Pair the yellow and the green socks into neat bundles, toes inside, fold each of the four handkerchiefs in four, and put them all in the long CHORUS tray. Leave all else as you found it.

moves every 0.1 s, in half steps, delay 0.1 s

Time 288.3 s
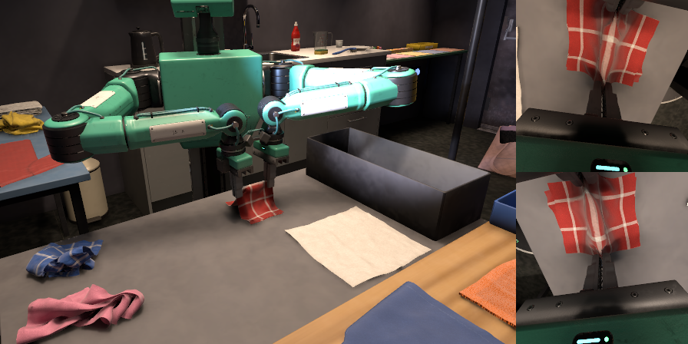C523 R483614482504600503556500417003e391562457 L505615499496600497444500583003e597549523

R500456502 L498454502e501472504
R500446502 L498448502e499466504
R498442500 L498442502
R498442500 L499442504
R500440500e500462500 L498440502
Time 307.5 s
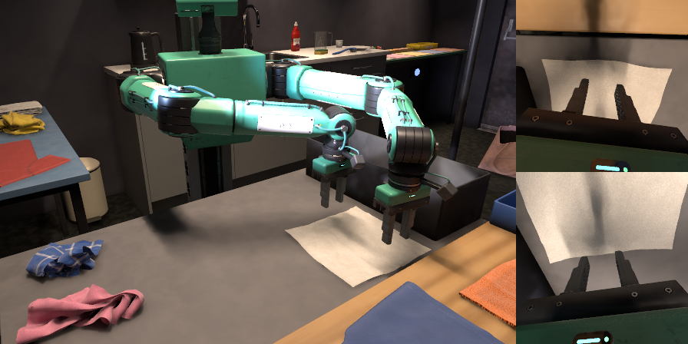C523 R546615470500600501415500447040e453550465 L572616427500600500410500456040e586556519

Re500508500 L494506499498494500500
R498500500500500500500 L496500501500498500500
Le493496493
hold
hold
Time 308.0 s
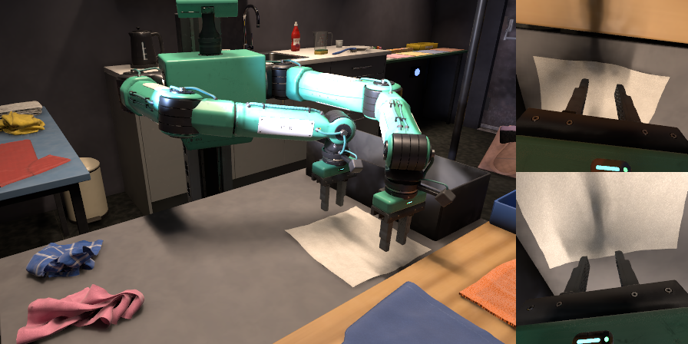C523 R546617470500600500414500450040e454551465 L571618426500600500413500450040e585557518

hold
hold
R498530498 L501530504
R497556496500502498500 L503556506
R500548498 L503550506
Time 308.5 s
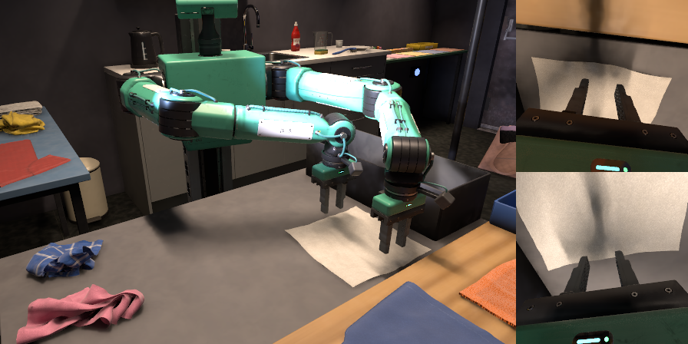C523 R546622470500600500413500450040e454555465 L572624427500600500413500450040e585559518

R498516500
L496496503
hold
hold
hold
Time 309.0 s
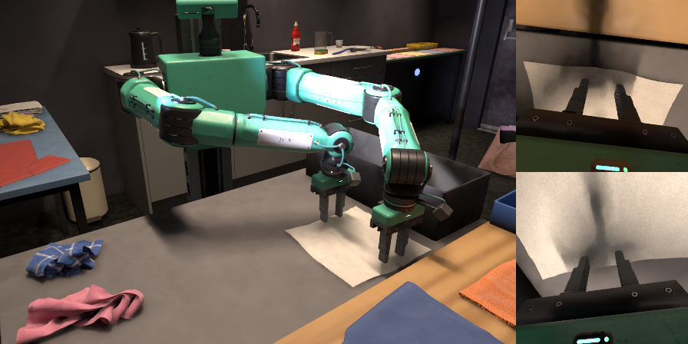C523 R546625470501600500413500450040e453556465 L572626427500600500413500450040e585560519

R498498500
R498498500
hold
R498498500
hold
R498498500
R498502500 L498502500
R498510500 L498510500
R498516500 L498516500
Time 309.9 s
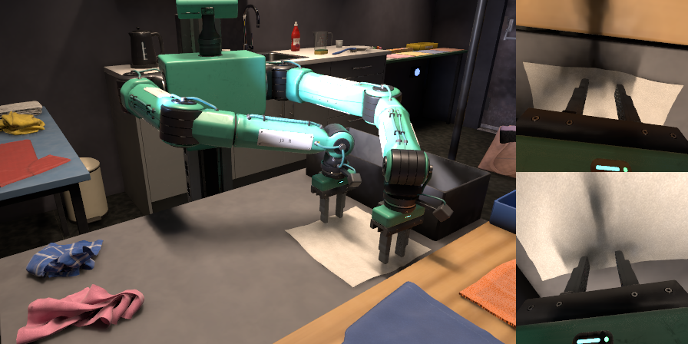C523 R546625469500600500413500450040e454556465 L572627426500600500413500450040e585561518

R498516502 L498516502
R498512502 L498512502
R498510502 L498508502
R498508502 L498508500
R498506502
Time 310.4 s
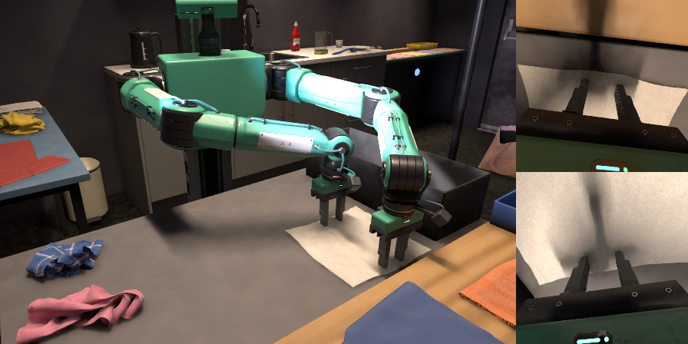C523 R546627469500600499413500450040e454558465 L572630427500600500413500450040e584562518

hold
R498504502 L498506502
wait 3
R498504502502500500490 L498506500500500500490
R498504502502500500490 L498506500500500500490
R498504502500500500490 L496504503500500502490
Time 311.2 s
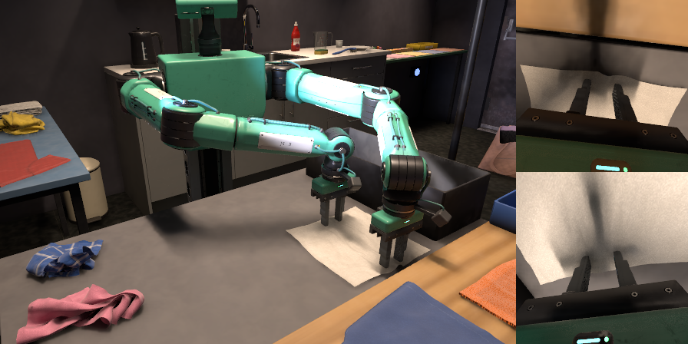C523 R546627469500600500413500450030e454558465 L572630426501600500413501450030e584562518

R498502502500500498490 L496504503498500502490
R498502502502500498490 L496504501498500500490
R498504502502500500490 L496504501500500500490
R498504502500500500492 L496504501500500502493
R498504502500500500495 L498504502500500502494
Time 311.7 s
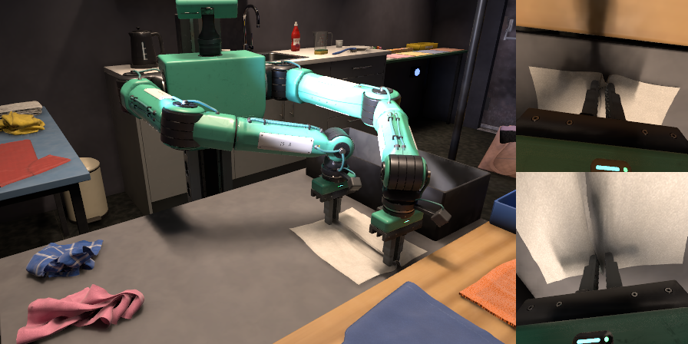C523 R546627469500600500413500450008e454558465 L572630426501600500413500450008e585562518

L498506502
hold
hold
L498504502
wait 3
R496502501 L498506500
hold
R498504500
R498504500 L498504502
hold
hold
L498506502
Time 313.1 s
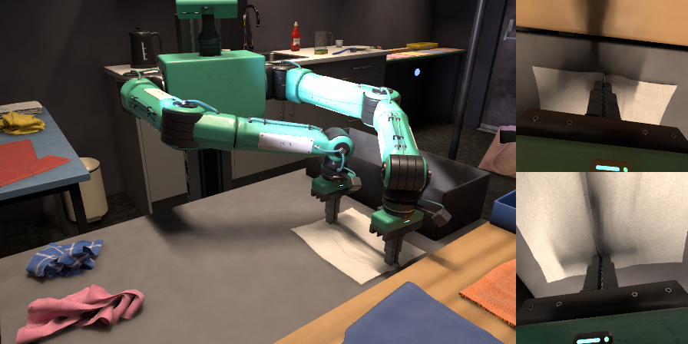C523 R546627470500600500413500450003e454558465 L572630427500600500413500450002e585563518

hold
hold
hold
L498504500
hold
L498506502
hold
R498502500
L498504502
R498504500
hold
L498506502
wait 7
L498504500
hold
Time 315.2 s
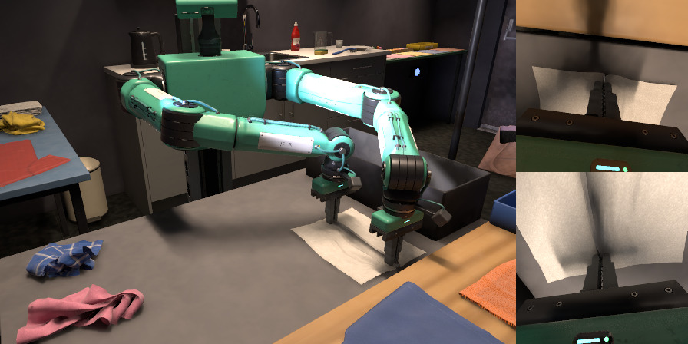C523 R546627470500600500413500450003e454558465 L572630427500600499413500450002e585563518

L498506502
R498502500
hold
R498504500 L498504502
hold
hold
L498506502
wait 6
L498504502
hold
hold
R498490500 L498492502
R498474500 L498476502
R496454501500500498495 L496454501
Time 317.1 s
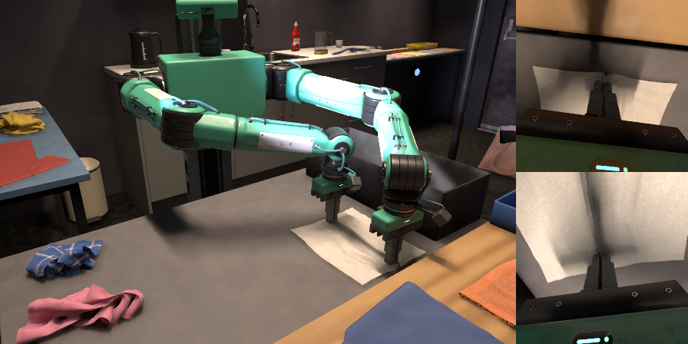C523 R546626469500600500413500450002e454558465 L572629427500600500413500450002e585563519

R494442503 L494438503
R495438505 L495434505
R496438503 L495436505
R495438505e498466502 L495438505502500500500e497466496
R493438507e498464502 L493436507e498466498
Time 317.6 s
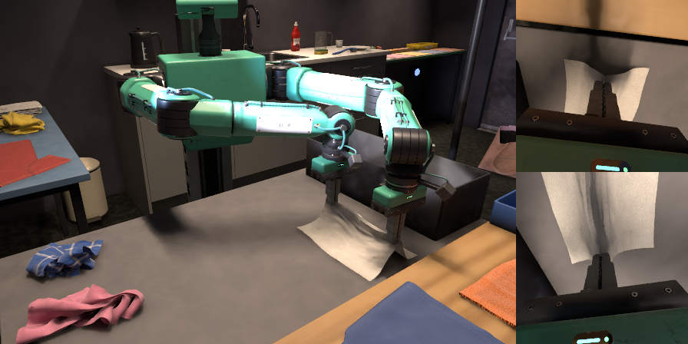C523 R545612470501600500413500450002e452551464 L571614427500600500413500450002e586557519

R490440512e496468501 L490436514502498500500
R485442517500498500500e494470499 L487440519500496500500
R480448524500496500500 L484448525500496500500
R473454531 L478454534500496500500
R466468538500496500500 L473468543500496500500
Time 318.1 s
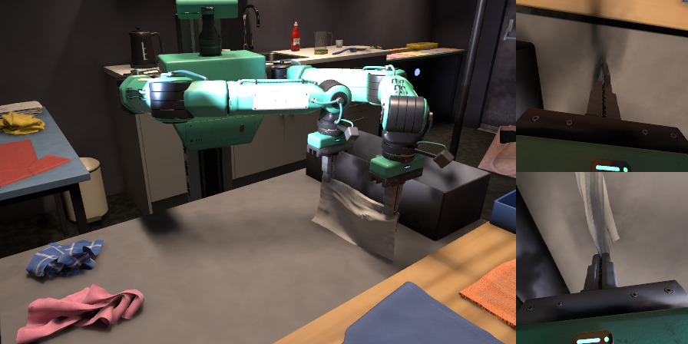C523 R541597475501600500414500448002e449541464 L568599432500600500415500448002e589548523

R463482545502496500500 L468482550500496500500
R462494549502496502500 L467494553500496500500
R462500549500496502500 L466498551502496500500e521496527
R466500547500496500500 L468500546502496500500
R469500540 L473500541
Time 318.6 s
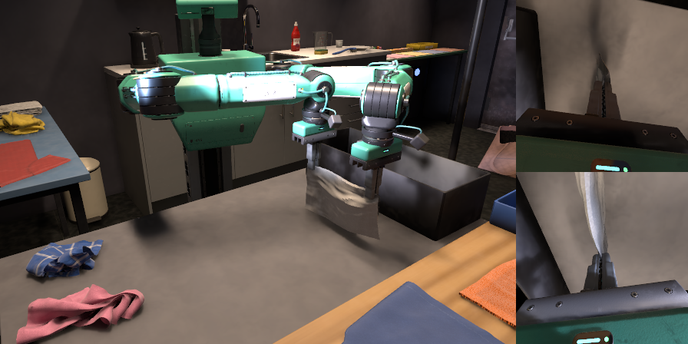C523 R533595486500600500416500446002e444539462 L561597444500600500417501445002e595547530

R475500531502498500500 L479502532
R483502521e496496499 L486502523
R492500512e498494500 L490500512
R495498505 L495498505500498500500
hold
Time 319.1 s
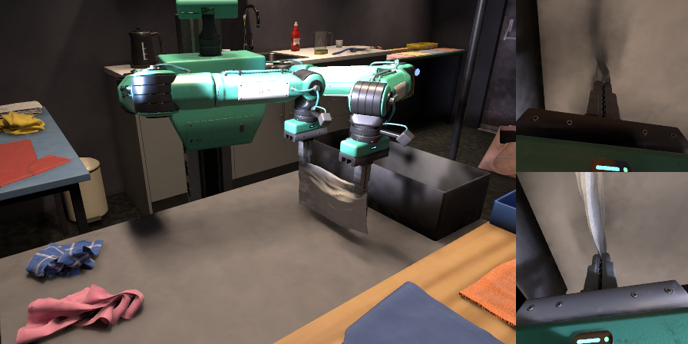C523 R529595492500600500417501445002e442538461 L557597450500600501417501444002e598547533

hold
hold
hold
hold
hold
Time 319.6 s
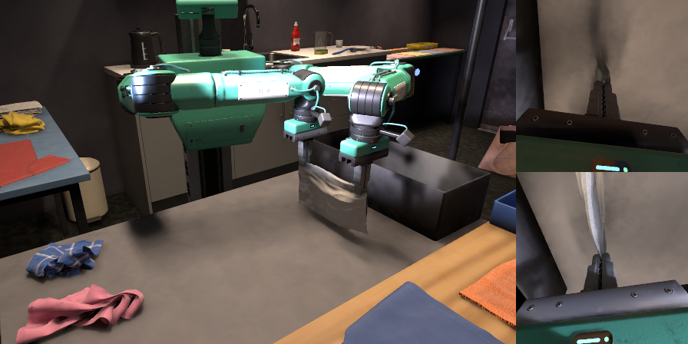C523 R529595492500600501417501445002e442538461 L557597450500600501417501444002e598547533

hold
hold
hold
hold
R494508499500500498500 L496504499502500498500
R491516497501500496500 L491514495503500495500
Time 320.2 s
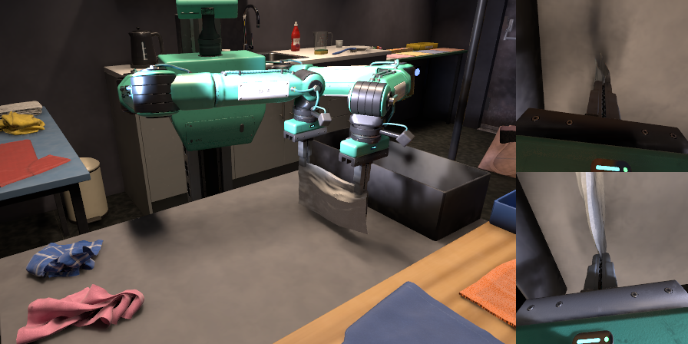C523 R529596492501600500417501445002e441538460 L557598450501600501417501444002e598547533

R486524492505500493500 L486524490505502493500
R482528489506500491500 L482528489505502491500
R478532488506498489500 L478528488504500489500
R475528486506498489500 L475526486506500489500
R473524484508500490500 L473524484506500489500
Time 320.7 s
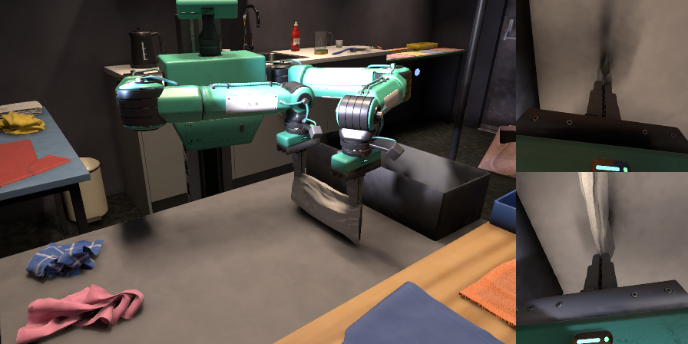C523 R526603489508600504418509444002e435544457 L554604447508600505417509444002e594548528

R473522484508500490500 L473522484506500489500
R471522483508500488500 L471520483506500489500
R471520483506500489500 L471520483506500491500
R471518483506502491500 L471520483506500491500e457504461
R473518483506500491500 L473520483506500491500e455504461
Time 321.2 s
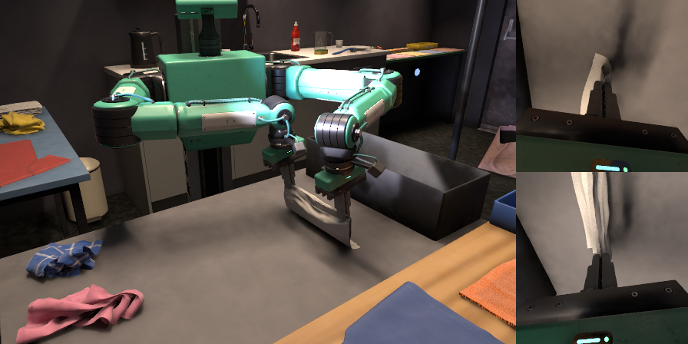C523 R518609484518598512419521445002e419553452 L546611442517598512419521446002e583550517

R473520483506500491500 L473520483506500489500e453508462
R471522483506500491500 L471522485506500489500e451508462
R473522484508500488500 L471522485506500489500e449514462
R473522484508500488500 L473520483506500491500e447518463
R473520483506500491500 L473522484506500491500e447514467
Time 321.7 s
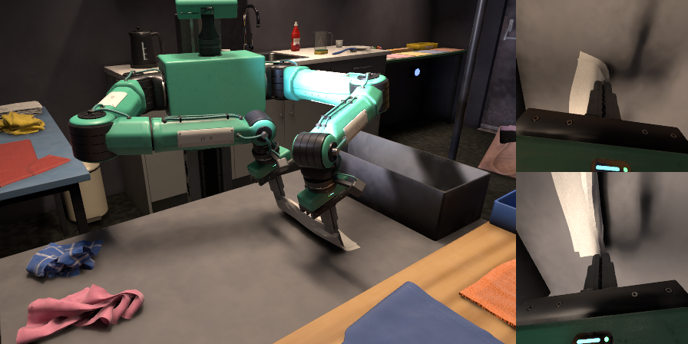C523 R512615480526595517421531447002e408559451 L540616438526595517421531447002e573551510

R473522484506500491500 L473522484506500491500
R473520484506500491500 L473520484506500489500
R473520483506500489500 L473518483506500489500
R473520483506500491500 L471518483505500491500
R473520483505500493500 L471518483505500493500
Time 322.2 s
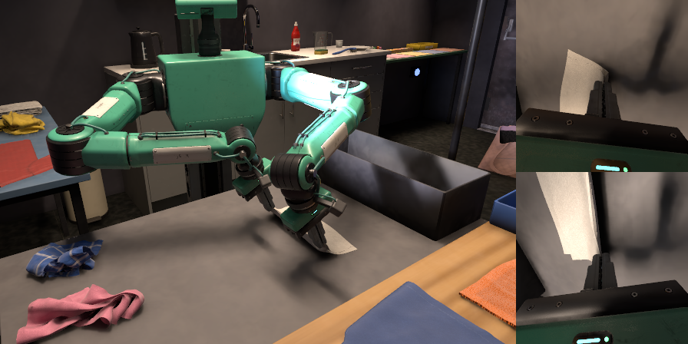C523 R504621475534591523425541449002e395567451 L533622433534591523424541449002e559554502

R475516484503500495500e462510505 L475516484503500495500
R477512486503500495500 L478514488503502495500
R482508489503500495500 L484510491503502495500
R489506494 L489506494501500496500
R493502497502502498500 L493500497
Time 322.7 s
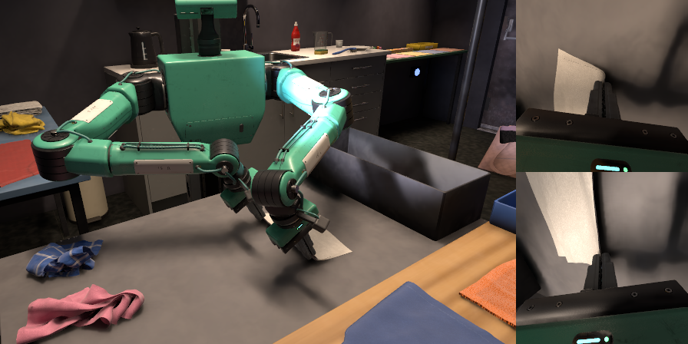C523 R498625471539589526427547450002e385571453 L527626429539588526426547451002e546559497

hold
R501498504500500500500
hold
hold
hold
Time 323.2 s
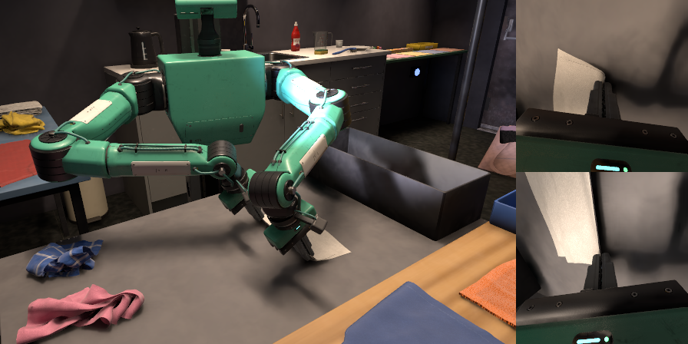C523 R498625471539588526427547451002e384571453 L526626429539588526427547451002e545559497

R502498502 L503498504
R503498504
hold
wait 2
R500498502500500500520 L501498504500500500520
hold
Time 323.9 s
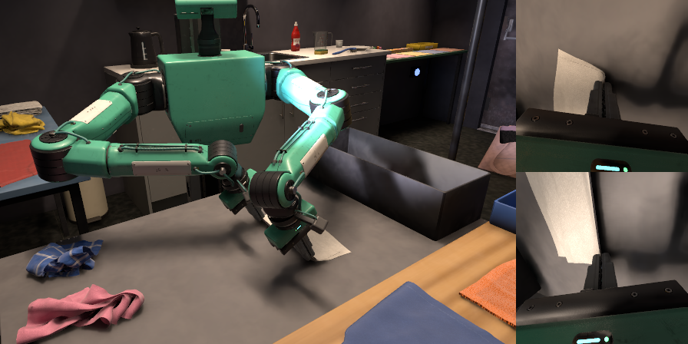C523 R498625471539588526427547451002e384571453 L526626429539588526427547451002e546559497

hold
L500498502
hold
hold
R493484497498500502500 L489484496498500502500
R486470492495498505500 L482470491499500504500
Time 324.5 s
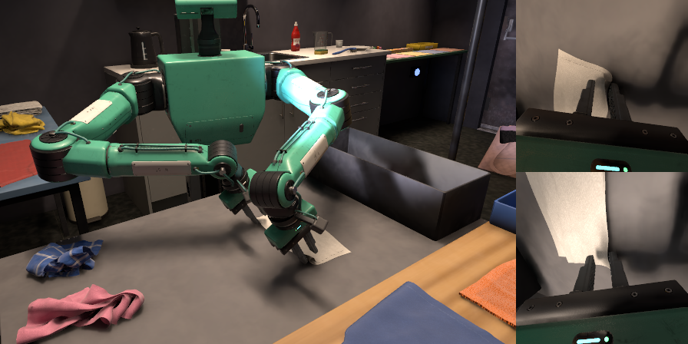C523 R498625471539588526427547451022e384571453 L526626429539588526427547451022e546559497

R484460491491492508500 L485460495495508509500
R486460492490484510500 L500460502494516513500
R493458493488476512500 L514458512493522517500
R495458495486472513500 L522458519493526517500e567470525
R495460497486472513500 L527458524493528517500e572472530
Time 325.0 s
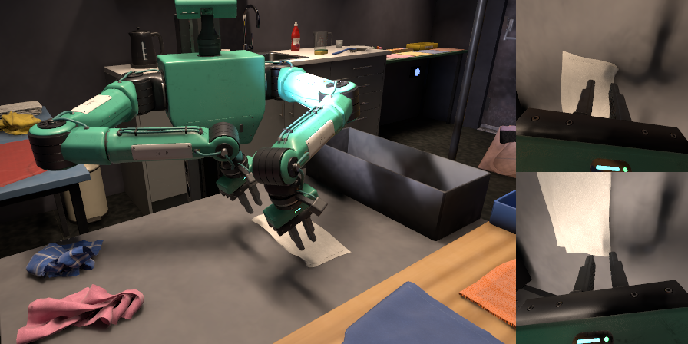C523 R495614468527594522432535436022e387562451 L526615429531594516415535461022e555552500

R497460496486472513500 L531458525493528516500e574474538
R499464496486472513500 L533462529493528517500
R499472494486472513500 L534470531493528517500
R499480496488472510500 L532480529495528515500
R499490496489470508500e526478499 L529490525496530513500
